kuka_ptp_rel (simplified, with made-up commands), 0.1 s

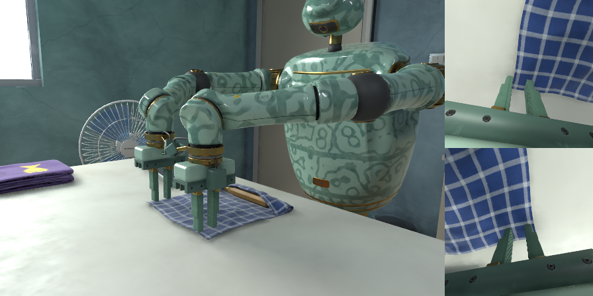R joints 106 13 -104 59 -111 95 -74, 645 -103 26, 0 -1 -100, 100 1 0, 22. L joints 102 11 -95 53 121 -100 -16, 659 103 27, 0 0 -100, -100 -2 0, 22. Torso joints 194. Base. Camera 1022 625 288, -60 -78 -18, -79 61 1

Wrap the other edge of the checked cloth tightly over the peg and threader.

R: PTP_REL {A1 -0.42, A2 -1.10, A3 -0.09, A4 -2.60, A5 0.28, A6 0.01, A7 -1.48}
L: PTP_REL {A1 -0.21, A2 0.03, A3 0.00, A4 0.00, A5 -0.22, A6 0.21, A7 -0.11}
